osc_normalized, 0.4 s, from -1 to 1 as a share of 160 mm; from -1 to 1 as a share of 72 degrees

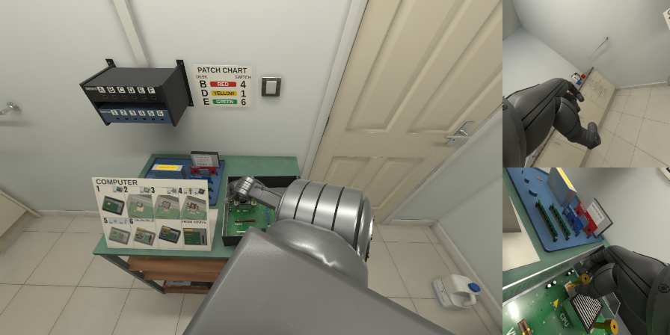R 398 -460 81, 2 -1 -100, 82 -57 2, 15, tips 12 25 105, 20 53 105, 5 52 105, -8 34 48, -18 33 44. L 530 301 378, 41 8 -91, -90 15 -40, 28, tips 13 -11 91, 13 -67 92, 5 -36 62, -8 -34 55, -18 -33 50. Base. Head -60 46. Camera 92 -69 773, 35 -61 -72, -87 -50 0

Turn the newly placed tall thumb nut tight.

[-0.003, 0.009, -0.009, 0.004, 0.001, 0.507, 0.48, 0.001, -0.014, -0.006, -0.001, 0.012, 0.000, 0.000, 0.019, 0.000, 0.001, -0.001, 0.016, -0.002, 0.003, 0.019, 0.001, -0.007, 0.001, 0.000, 0.000, 0.000, 0.29, 0.000, 0.000, 0.000, 0.000, 0.000, 0.000, 0.000, 0.000, 0.000, 0.000, 0.000, 0.000, 0.000, 0.000, 0.000, 0.000, 0.000, 0.000, 0.000, 0.000]
